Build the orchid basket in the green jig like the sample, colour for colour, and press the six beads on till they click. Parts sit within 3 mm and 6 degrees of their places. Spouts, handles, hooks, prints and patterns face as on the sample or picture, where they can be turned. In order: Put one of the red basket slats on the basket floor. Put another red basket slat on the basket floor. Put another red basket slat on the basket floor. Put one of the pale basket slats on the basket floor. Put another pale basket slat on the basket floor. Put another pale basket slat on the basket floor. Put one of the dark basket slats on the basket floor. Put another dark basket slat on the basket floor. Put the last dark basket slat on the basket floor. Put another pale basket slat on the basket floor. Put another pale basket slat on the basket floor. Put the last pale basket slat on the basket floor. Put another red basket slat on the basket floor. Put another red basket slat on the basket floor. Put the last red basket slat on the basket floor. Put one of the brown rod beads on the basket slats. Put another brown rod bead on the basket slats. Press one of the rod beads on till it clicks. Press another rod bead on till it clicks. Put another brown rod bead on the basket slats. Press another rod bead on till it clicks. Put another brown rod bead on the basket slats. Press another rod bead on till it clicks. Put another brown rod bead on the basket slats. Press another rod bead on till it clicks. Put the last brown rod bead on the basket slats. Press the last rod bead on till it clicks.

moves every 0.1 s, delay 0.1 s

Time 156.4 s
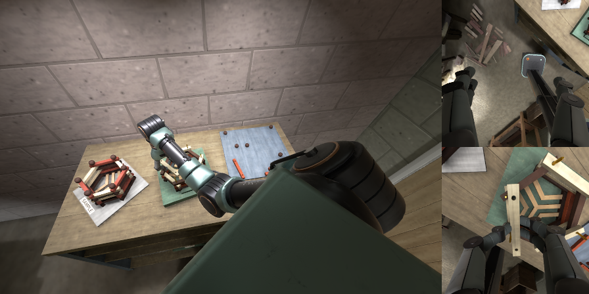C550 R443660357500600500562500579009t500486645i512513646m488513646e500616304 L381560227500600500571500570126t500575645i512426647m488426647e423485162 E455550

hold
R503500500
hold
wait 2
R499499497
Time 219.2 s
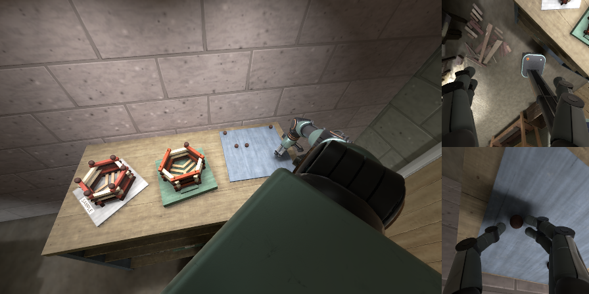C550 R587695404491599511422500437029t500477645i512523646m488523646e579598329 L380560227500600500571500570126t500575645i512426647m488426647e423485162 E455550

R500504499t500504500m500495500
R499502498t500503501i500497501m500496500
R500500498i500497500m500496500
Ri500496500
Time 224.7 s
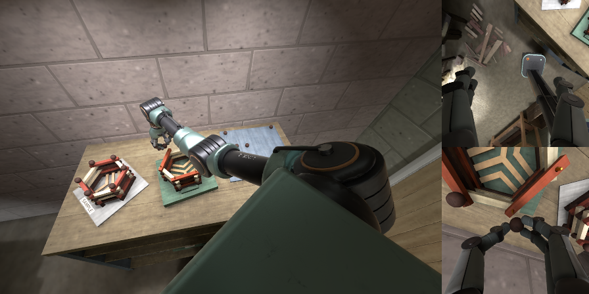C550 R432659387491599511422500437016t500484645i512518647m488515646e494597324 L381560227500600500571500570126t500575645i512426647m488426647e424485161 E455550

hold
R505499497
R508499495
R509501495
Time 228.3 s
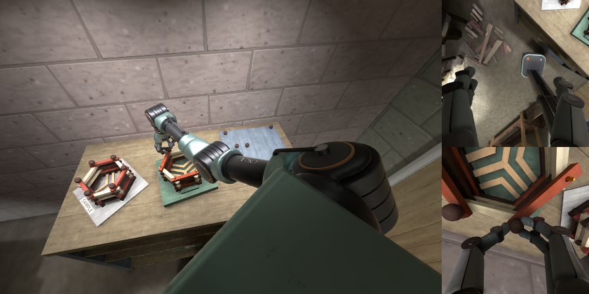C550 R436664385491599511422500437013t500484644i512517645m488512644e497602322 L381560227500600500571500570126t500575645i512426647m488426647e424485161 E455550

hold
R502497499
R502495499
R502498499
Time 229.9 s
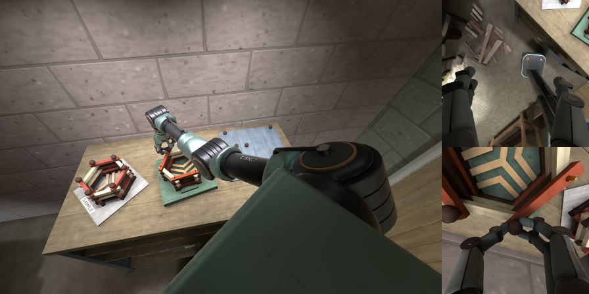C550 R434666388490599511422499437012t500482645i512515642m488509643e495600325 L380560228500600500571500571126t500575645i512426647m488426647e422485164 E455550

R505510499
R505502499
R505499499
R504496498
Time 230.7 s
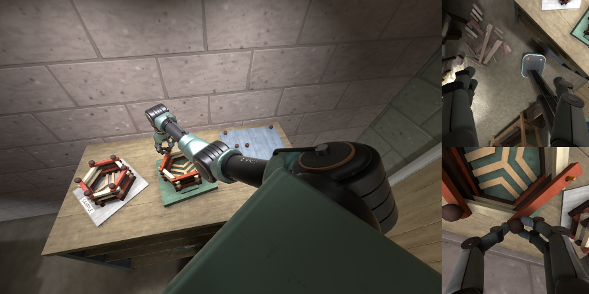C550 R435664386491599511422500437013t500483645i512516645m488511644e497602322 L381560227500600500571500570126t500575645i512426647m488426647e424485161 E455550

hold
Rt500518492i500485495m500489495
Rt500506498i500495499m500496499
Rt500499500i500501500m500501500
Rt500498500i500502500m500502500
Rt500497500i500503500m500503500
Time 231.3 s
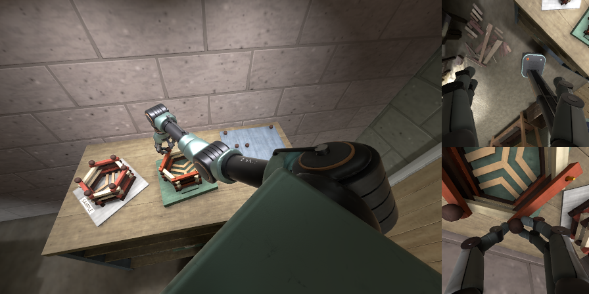C550 R435664386491599511422500437015t500482645i512517645m488512645e497602322 L381560227500600500571500570126t500575645i512426647m488426647e424485161 E455550

Rt500496500i500504500m500503500
Rt500495500i500506501m500508500
Ri500504501m500509500
Ri500502501m500510501
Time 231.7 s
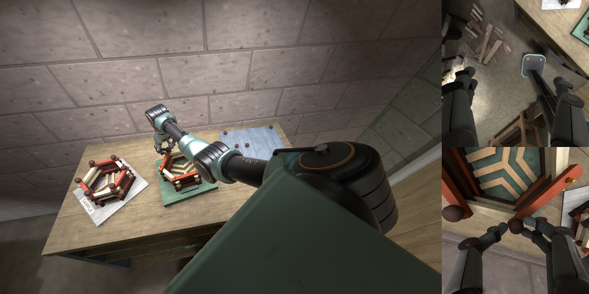C550 R436665385491599511422500437025t500478645i512522645m488518646e497602322 L381560227500600500571500570126t500575645i512426647m488426647e424485161 E455550

Rm500504501
R501498500t500499500
R501492499i500501501m500499500
R502486499t500504500i500497500m500496500
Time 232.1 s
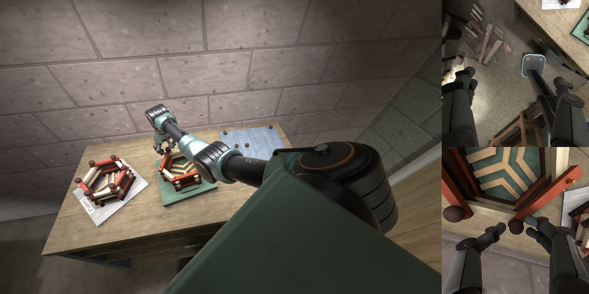C550 R436664386491599511422500437032t500475645i512524646m488525646e497602322 L381560227500600500571500570126t500575645i512426647m488426647e424485162 E455550

R503484497i500496500m500495500
R504486497i500495500
R503492498t500504500i500495500m500495500
R502497499t500504500i500496500m500495500
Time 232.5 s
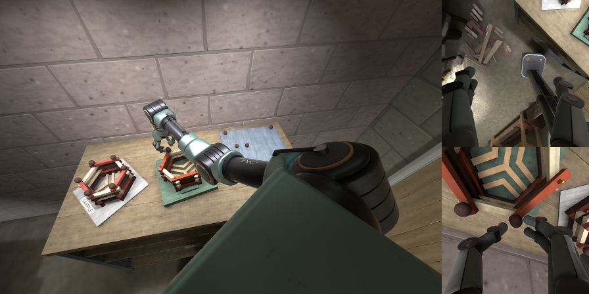C550 R436658385491599511422500437024t500479645i512520646m488521646e497603321 L381560227500600500571500570126t500575645i512426647m488426647e424485162 E455550

Rt500504500i500495500m500495500
Rt500504500i500495500m500495500
Rt500504500i500495500m500495500
Rt500504500i500495500m500495500
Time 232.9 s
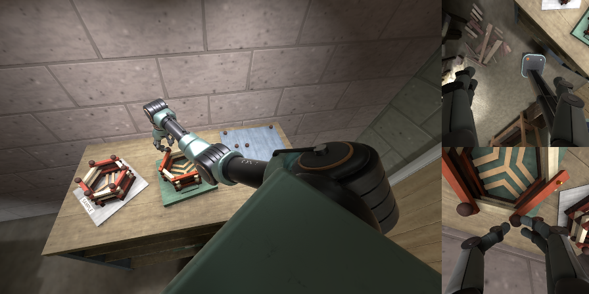C550 R436658385491599511422500437014t500484645i512515646m488515647e497603321 L381560227500600500571500570126t500575645i512426647m488426647e424485161 E455550

Rt500504500i500495500m500495500
Rt500504500i500495500m500495500
Rt500504500i500495500m500495500
Rt500504500i500495500m500495500
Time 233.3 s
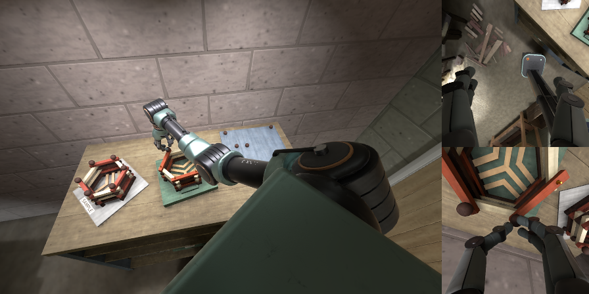C550 R436658385491599511422500437004t500489645i512509647m488510647e497603321 L381560227500600500571500570126t500575645i512426647m488426647e424485162 E455550

Rt500504500i500495500m500495500
R501500500t500504500i500497500
R500501501t500505498i500496498m500496498
R501502501t500513494i500489495m500489495
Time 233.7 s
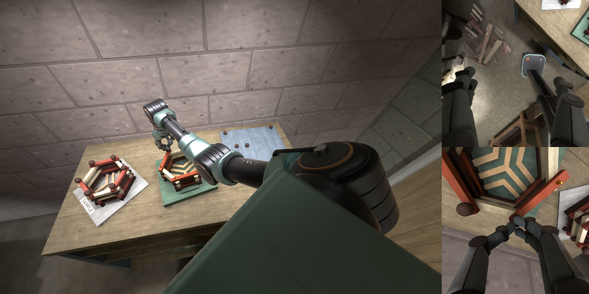C550 R436658385491599511422500437000t500493645i512505647m488505647e497603322 L381560227500600500571500570126t500575645i512426647m488426647e424485161 E455550

R502504500t500521488i500483491m500483491
R502507499t500516491i500486493m500486493
R501509499t500509496i500492497m500493497
R501513498t500503499i500496499m500497499
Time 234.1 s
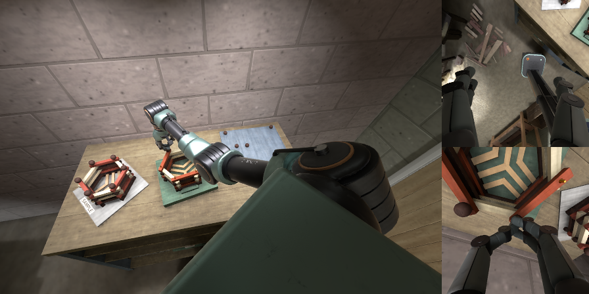C550 R436660386491599511422500437000t500497643i512501645m488501645e497603322 L381560227500600500571500570126t500575645i512426647m488426647e423485162 E455550

R501516498t500501500i500499500m500499500
R501518499
R501520499
hold
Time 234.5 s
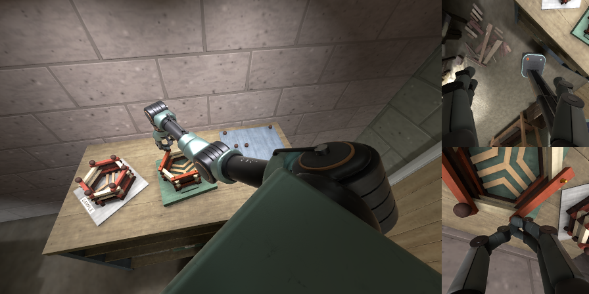C550 R435660387490599513422500437000t500495644i512501644m488501645e495602324 L380560228500600500571500571126t500575645i512426647m488426647e422485164 E455550

hold
hold
R502514499
R502507499
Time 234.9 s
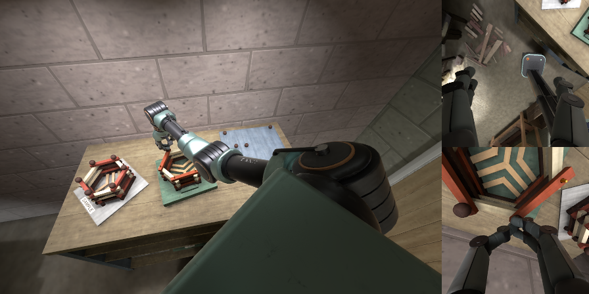C550 R435660387490599513422501437000t500495644i512501644m488501645e495602324 L380560228500600500571500571126t500575645i512426647m488426647e422485164 E455550

R501500499
R502494499
R507491501499501500500i500499500
R516490504498503499500t500505498i500497499m500497499
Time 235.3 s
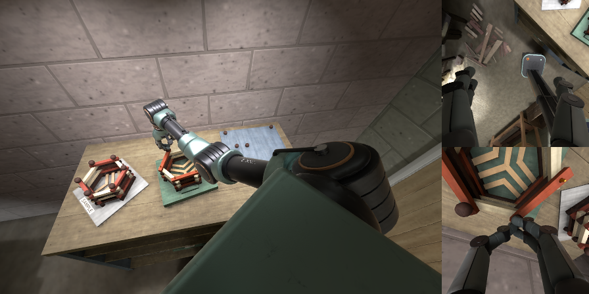C550 R436659385491599511422500437000t500495644i512502646m488502646e497603321 L380560227500600500571500571126t500575645i512426647m488426647e424485162 E455550

R526492507496505498500t500506498i500496498m500496498
R534494512495507497500t500506497i500495498m500495498
R536498515495508496500t500506497
R536501516495508496500
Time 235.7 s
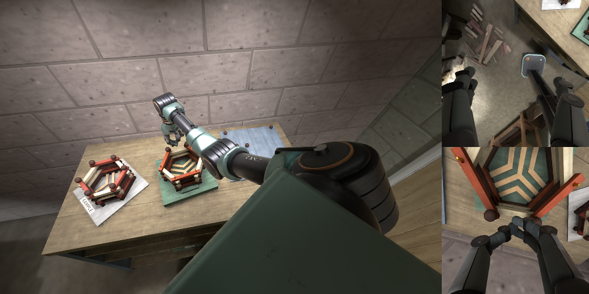C550 R448656390496600506417500444000t500496644i512502646m488502646e502603326 L381560227500600500571500570126t500575645i512426647m488426647e424485162 E455550

R527504512496506497500t500507497i500494497m500494497
R517505506497504499500t500502499i500498499m500498499
R509505502t500500501i500499500m500499500
R504506499t500501500
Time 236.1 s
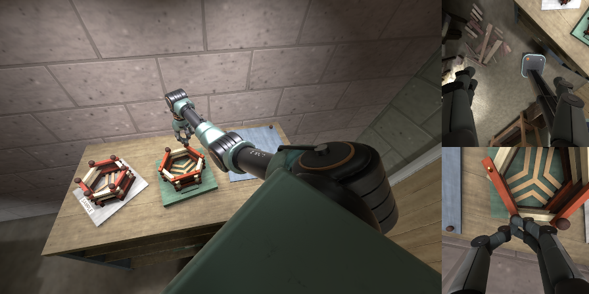C550 R458658394499600500413499451000t500496644i512502646m488502646e507601330 L381560227500600500571500570126t500575645i512426647m488426647e423485161 E455550

R501508498t500500499i500500499m500500499
R501511499500500499500t500500499i500501500m500501500
R501514499t500505498i500497499m500498499
R502517499t500516492i500489495m500490496
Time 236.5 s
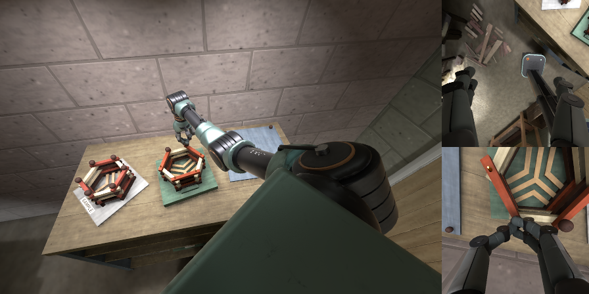C550 R458660396500600501413500451000t500494644i512502645m488501644e506601332 L381560227500600500571500570126t500575645i512426647m488426647e423485163 E455550

R502519499t500514494i500490497m500491497
R502520499t500509496i500494498m500495498
Rt500503500i500498500m500498500
hold
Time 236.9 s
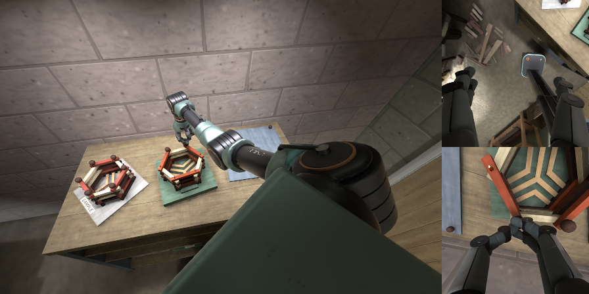C550 R457661397500600502413500451000t500496644i512500645m488500644e505600334 L380560228500600500571500571126t500575645i512426647m488426647e422485164 E455550

hold
R501514498
R501508498
R501502498
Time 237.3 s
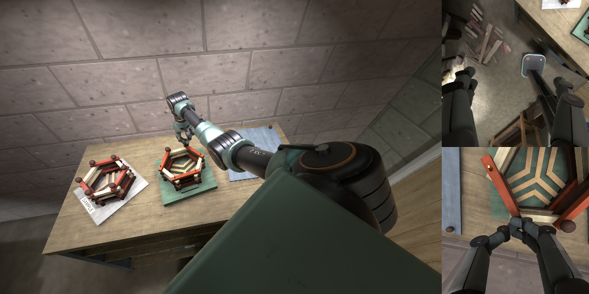C550 R457660396500600501413501451000t500494645i512500645m488500644e505600333 L380560228500600500571500570126t500575645i512426647m488426647e422485164 E455550

R501496498t500505498i500499500m500499500
R501491497t500499499i500505501m500505501
R503487497t500488500i500515501m500515501
R510486497500502501500t500482501i500520501m500520501
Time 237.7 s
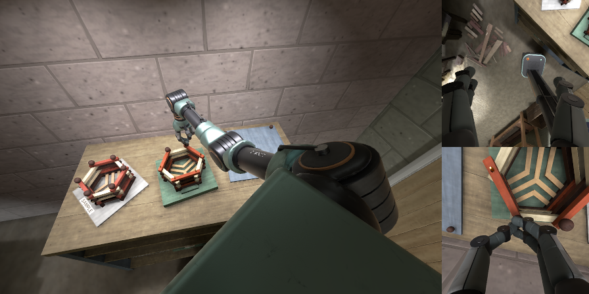C550 R458658394500600500413500451000t500495644i512503646m488503646e507601330 L380560227500600500571500571126t500575645i512426647m488426647e424485161 E455550

R518488497500503500500t500482501i500518501m500519501
R530493497500505500500i500513500
R540500497499507500500
R551506496499509500500i500503500
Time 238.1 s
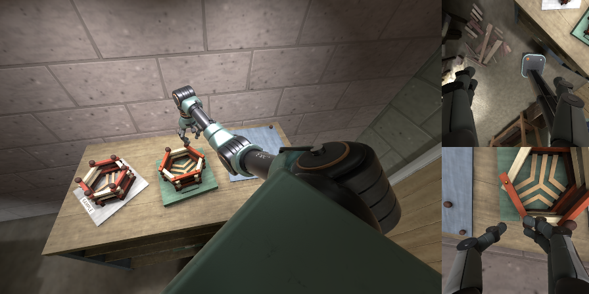C550 R470655394500600500409500458030t500476645i512523647m488523647e518608331 L381560227500600500571500570126t500575645i512426647m488426647e424485162 E455550

R558510495499511500500
R561512494499512500500
R562513494499511500500
R562515493500511500500
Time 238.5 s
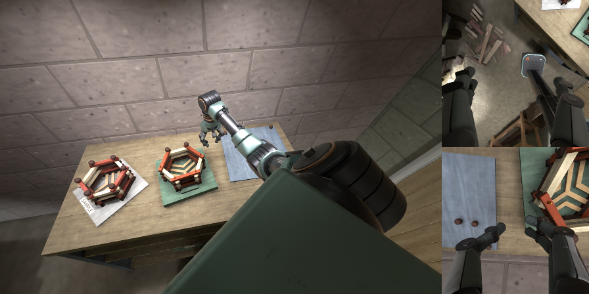C550 R493659391500600499404500472032t500475645i512524647m488524647e537613329 L381560227500600500571500570126t500575645i512426647m488426647e423485161 E455550

R562516493500512500500
R560517493499512500500
R560517493499512499500
R561518492499512499500
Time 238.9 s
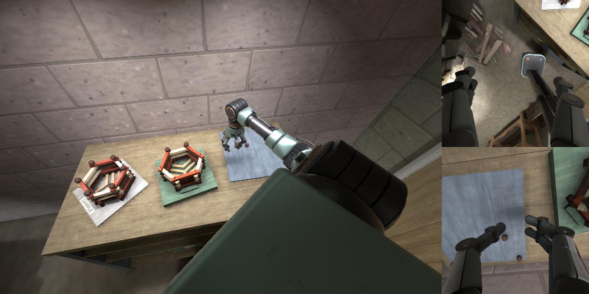C550 R523668388500600498400500492032t500475645i512524647m488524647e572606326 L380560227500600500571500571126t500575645i512426647m488426647e423485162 E455550

R560518491500511500500
R561518491500511500500
R560516491500511500500
R559517490500511500500
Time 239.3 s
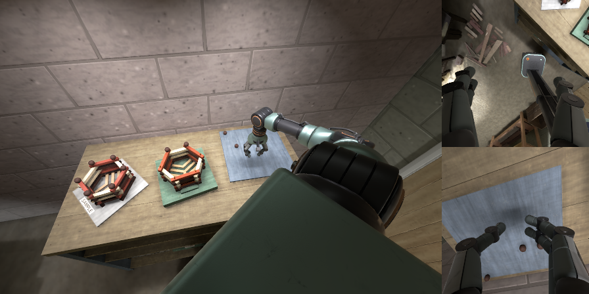C550 R546675385500600498400501507032t500475645i512524647m488524647e588594325 L380560227500600500571500571126t500575645i512426647m488426647e423485162 E455550

R559519489501511500500
R554520489501510500500
R546518490501507500500
R536516492501505500500
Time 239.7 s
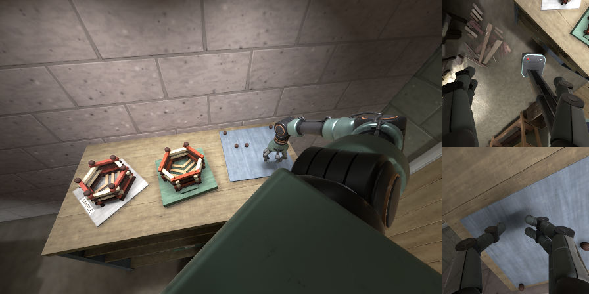C550 R570684381500600499403500523032t500475645i512524647m488524647e598577325 L380560227500600500571500570126t500575645i512426647m488426647e423485162 E455550

R526513493501503500500
R517509494500502500500
R509505496
R504502498
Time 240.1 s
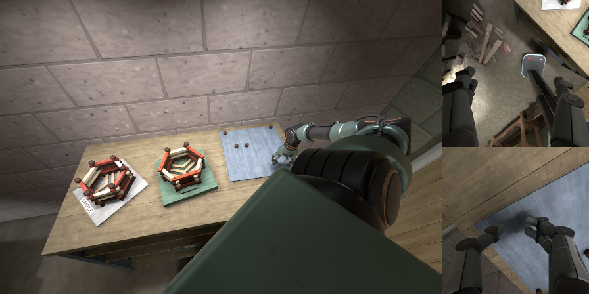C550 R581689379500600500404500527032t500475645i512524647m488524647e600577323 L380560227500600500571500571126t500575645i512426647m488426647e422485162 E455550

hold
hold
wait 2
R500498498
R499498498
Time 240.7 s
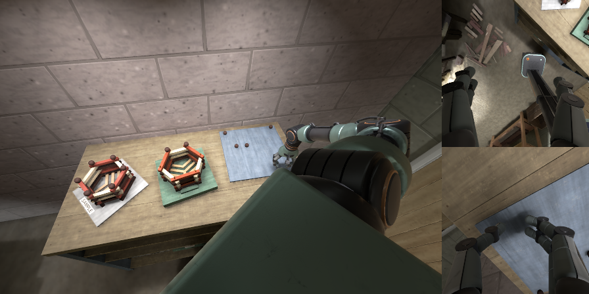C550 R581690379500600500404500527032t500475645i512524647m488524647e600579322 L380560227500600500571500570126t500575645i512426647m488426647e423485162 E455550

R498499498
hold
hold
hold
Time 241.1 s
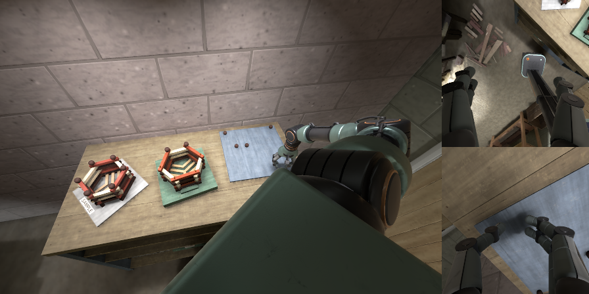C550 R581689379500600500404500527032t500475645i512524647m488524647e600578322 L380560227500600500571500570126t500575645i512426647m488426647e423485162 E455550

B499499502
B495495509
B488489519
B482483528
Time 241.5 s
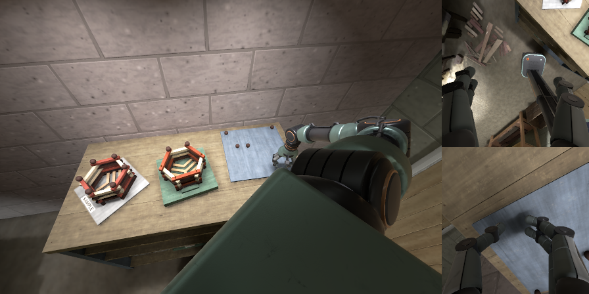C550 R582689379500600500404500527032t500475645i512524647m488524647e602578322 L381561227501600500571500570126t500575645i512426647m488426647e424485162 E455550

B476477538
B472472546
B468467554
B464463560
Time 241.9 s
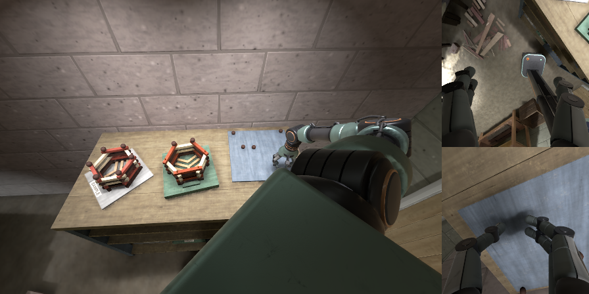C550 R581689379500600500404500527032t500475645i512524647m488524647e600578323 L381560227500600500571500570126t500575645i512426647m488426647e423485162 E455550

B460459567
B459457571
B457454575
R501499500 B454452578
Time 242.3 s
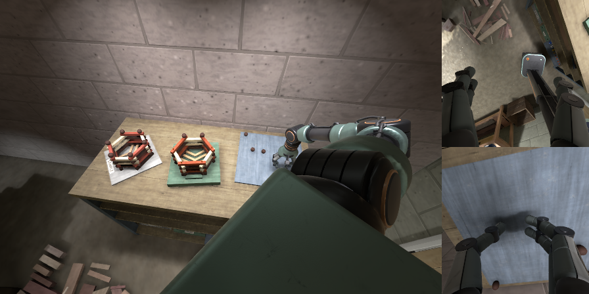C550 R581689379500600500404500527032t500475645i512524647m488524647e600578323 L380560227500600500571500571126t500575645i512426647m488426647e423485163 E455550

B453451580
B453450580
B455452577
B456454575
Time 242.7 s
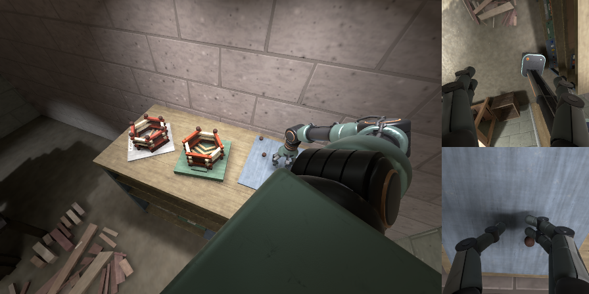C550 R581689379500600500404500527032t500475645i512524647m488524647e599578321 L380560228500600500571500571126t500575645i512426647m488426647e417485166 E455550

B459457571
B462460565
B465463560
B468467555
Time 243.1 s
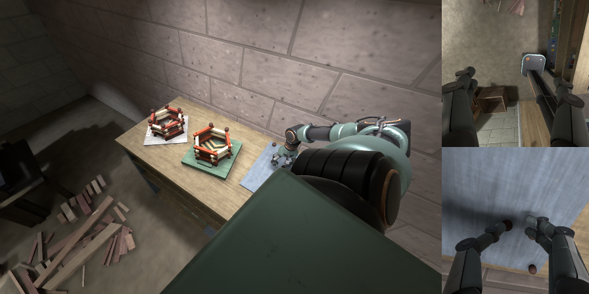C550 R580689379500600500404500527032t500475645i512524647m488524647e598578321 L380560227500600500571500571126t500575645i512426647m488426647e417485165 E455550

B473473547
B477478537
B482483528
B488489519
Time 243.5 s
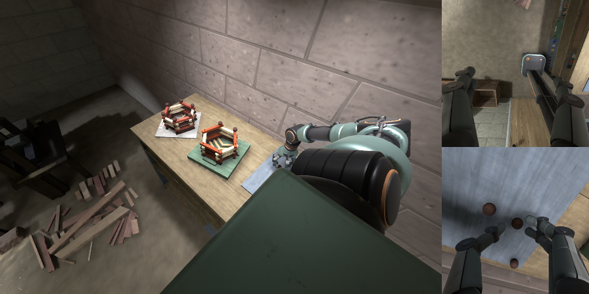C550 R580689379500600500404500527032t500475645i512524647m488524647e599578323 L380560227500600500571500570126t500575645i512426647m488426647e421485162 E455550

B495496509
hold
hold
hold
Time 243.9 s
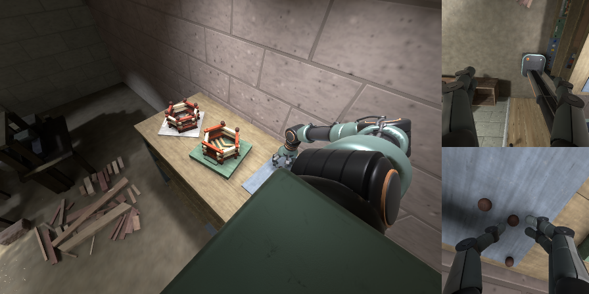C550 R580689379500600500404500527032t500475645i512524647m488524647e599578323 L380560227500600500571500571126t500575645i512426647m488426647e422485162 E455550

hold
hold
R505501499
R506501499
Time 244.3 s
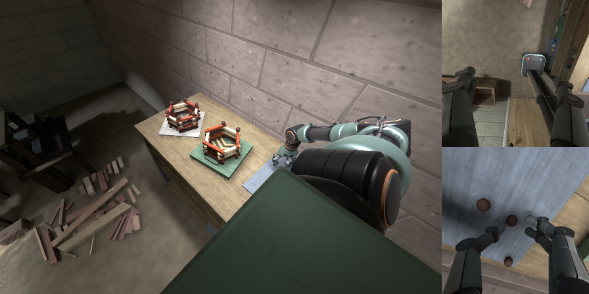C550 R581689379500600500404500527032t500475645i512524647m488524647e600578322 L380560227500600500571500570126t500575645i512426647m488426647e423485162 E455550

R505503500
R504505500
R503507500
R502509499t500502500i500498500m500498500
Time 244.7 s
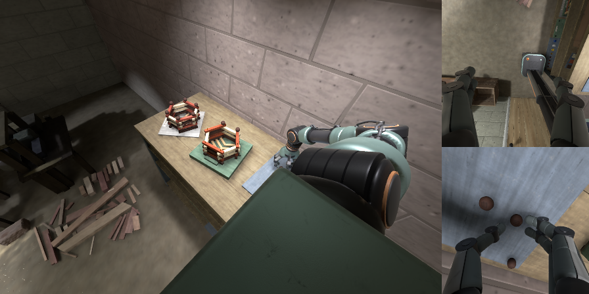C550 R583692379500600500404500527032t500475645i512524647m488524647e600581321 L380560227500600500571500570126t500575645i512426647m488426647e423485162 E455550

R502510499t500504499i500496499m500497499
R501508499t500503500i500496500m500496500
R500506499t500504500i500495500m500495500
R500503498t500504500i500496500
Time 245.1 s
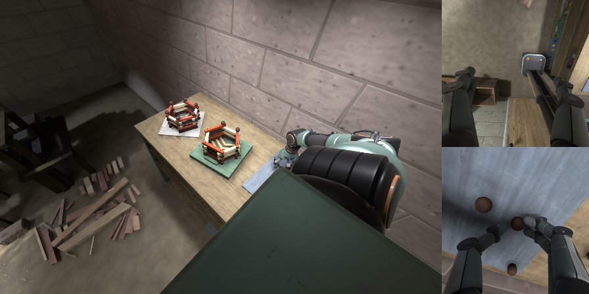C550 R584696379500600499404500527026t500478645i512521646m488521646e597588319 L380560227500600500571500570126t500575645i512426647m488426647e422485162 E455550

R500500499t500504500i500495500m500495500
Ri500498499m500498499
Rt500510496i500492497m500492497
Rt500517493i500487495m500487495
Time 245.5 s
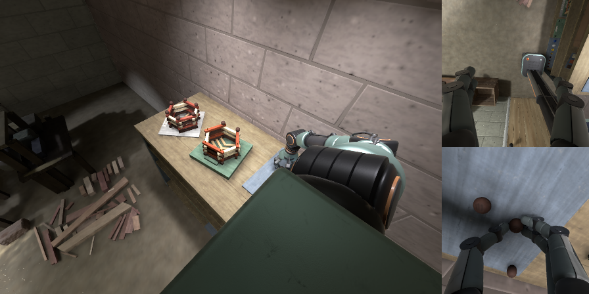C550 R584697379500600500404500527019t500481645i512517646m488517646e597589318 L380560227500600500571500570126t500575645i512426647m488426647e423485162 E455550

hold
R500495499i500488496m500488496
R500489499
R498482500t500514494m500489496
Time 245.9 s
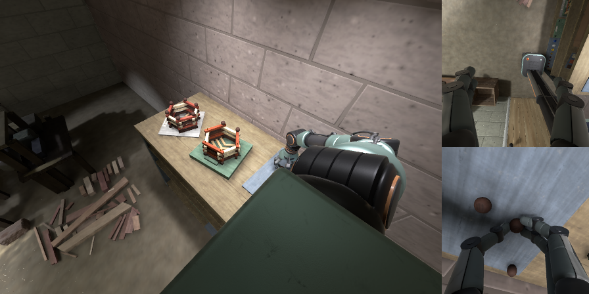C550 R584696379500600500404500527015t500483644i512515646m488515646e597588319 L380560227500600500571500570126t500575645i512426647m488426647e422485162 E455550

R493478501t500513495i500489497m500490497
R484477503498500499500i500490497
R475480505497500499500t500512495m500491497
R464480507497500499500
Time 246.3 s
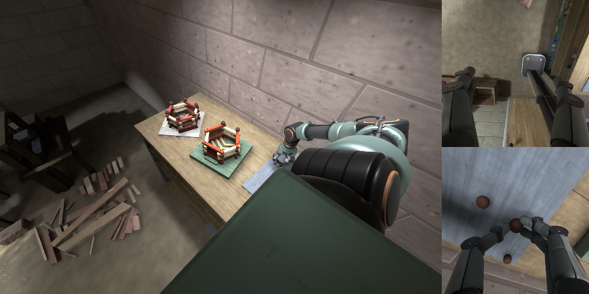C550 R579687381501600498404502527015t500483644i512515646m488515646e599579323 L380560227500600500571500570126t500575645i512426647m488426647e422485162 E455550

R455477507496501498500t500511496i500491497m500492497
R452471504t500510496i500492497
R451464501499500499500m500493497
R453461497
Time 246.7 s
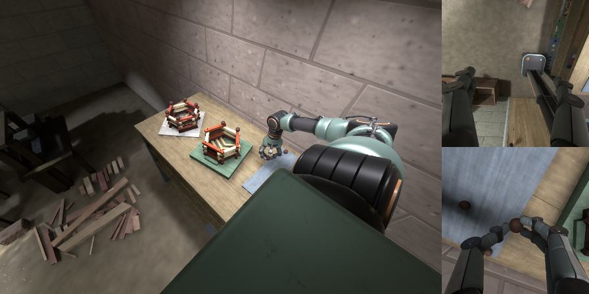C550 R559676383503600494404505528015t500483645i512516646m488515646e595582326 L380560227500600500571500570126t500575645i512426647m488426647e423485162 E455550

R453460496501500500500t500509497m500493498
R450463498i500493497
R448472500501501501500
R443479504502501502500
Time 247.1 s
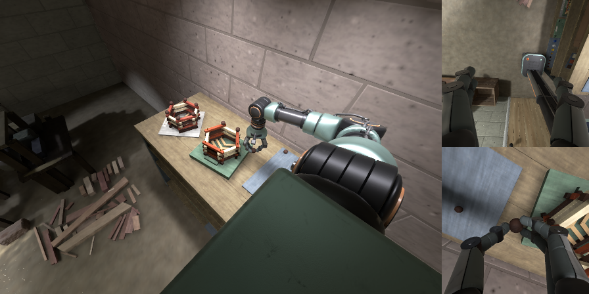C550 R537660383504600495404505528015t500483645i512515646m488515646e591584329 L380560227500600500571500570126t500575645i512426647m488426647e423485162 E455550

R441486506502500502500
R445495508502500501500
R451501508502500501500
R463505506502500501500
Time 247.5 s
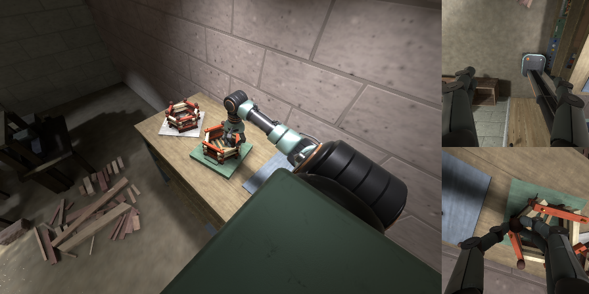C550 R513656386501600498404502529015t500483645i512515646m488515646e568606329 L380560227500600500571500571126t500575645i512426647m488426647e423485162 E455550

R474507505502500501500i500494498m500494498
R485506504502500501500
R492503502
R497501500
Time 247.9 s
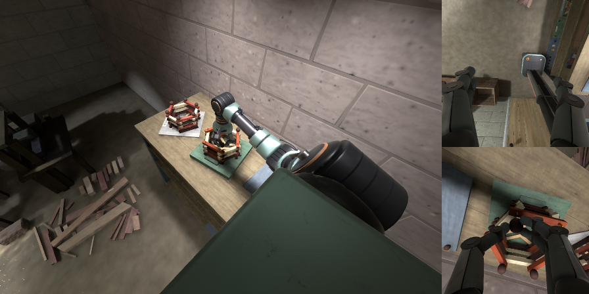C550 R502658389500600500404500529016t500483645i512515646m488515646e552613328 L381560227500600500571500570126t500575645i512426647m488426647e423485162 E455550

hold
hold
hold
R501499496
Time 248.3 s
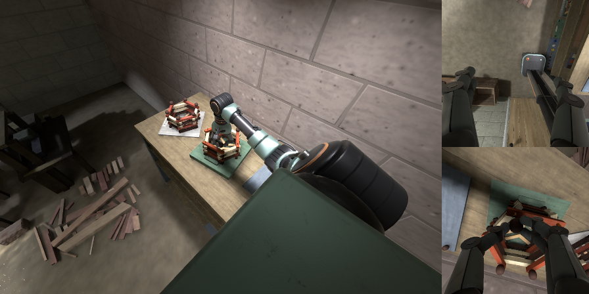C550 R501659389500600500404500529016t500483645i512515646m488515646e551613328 L380560227500600500571500570126t500575645i512426647m488426647e423485162 E455550

R501499493
R501500492
R500501493
R500502495
